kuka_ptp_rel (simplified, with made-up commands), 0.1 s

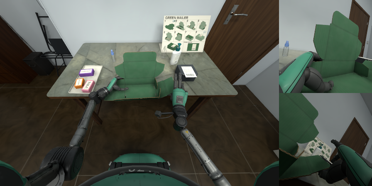R joints -11 19 -18 113 -84 -34 96, 509 -209 823, 81 -15 -57, 56 -11 82, 96, tips 17 27 125, 27 143 97, 4 153 102, -12 81 122, -21 37 54. L joints 22 7 0 67 104 -49 -55, 592 89 790, 24 -88 -41, -84 2 -54, 49, tips 16 -16 124, 21 -80 125, 4 -80 125, -12 -81 122, -28 -83 109. Torso joints 238. Base. Head 0 45. Camera 135 0 1282, 61 0 -79, 0 -100 0

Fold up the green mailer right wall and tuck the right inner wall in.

R: PTP_REL {A1 0.36, A2 -0.62, A3 -0.45, A4 1.86, A5 3.66, A6 0.16, A7 -4.93}
R: SET_thumb({thumb_x 1.8, thumb_y 2.2, thumb_z -0.8})
L: GRIP(64.6)
L: SET_thumb({thumb_x 0.1, thumb_y 0.3, thumb_z -0.9})
